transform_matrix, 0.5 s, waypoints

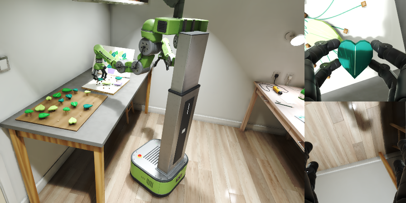R 410 -430 135, 0 0 -100, 97 24 0, 126, tips 18 -74 147, 18 74 147, -18 74 147, -18 -74 147. L 616 197 83, -1 0 -100, 5 100 0, 45, tips 19 31 146, 18 -31 147, -18 -31 146, -18 31 146. Base. Camera -693 1171 714, 53 -72 -45, -77 -63 10
right matrix: -0.236 0.972 0.001 0.410 0.972 0.236 0.004 -0.430 0.004 0.001 -1.000 0.135; gripper: 0.126; thumb: 0.018 -0.074 0.147; index: 0.018 0.074 0.147; middle: -0.018 0.074 0.147; ring: -0.018 -0.074 0.147
left matrix: -0.999 0.047 -0.010 0.616 0.047 0.999 0.004 0.197 0.010 0.003 -1.000 0.083; gripper: 0.045; thumb: 0.019 0.031 0.146; index: 0.018 -0.031 0.147; middle: -0.018 -0.031 0.146; ring: -0.018 0.031 0.146
base: 0.000 0.000 0.000

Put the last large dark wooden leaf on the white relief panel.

right matrix: -0.236 0.972 0.000 0.410 0.972 0.236 0.005 -0.430 0.005 0.002 -1.000 0.135
left matrix: -0.972 -0.236 -0.003 0.666 -0.236 0.972 -0.002 0.133 0.003 -0.001 -1.000 0.065; gripper: 0.031; thumb: 0.019 0.028 0.146; index: 0.018 -0.027 0.146; middle: -0.018 -0.027 0.146; ring: -0.018 0.027 0.145
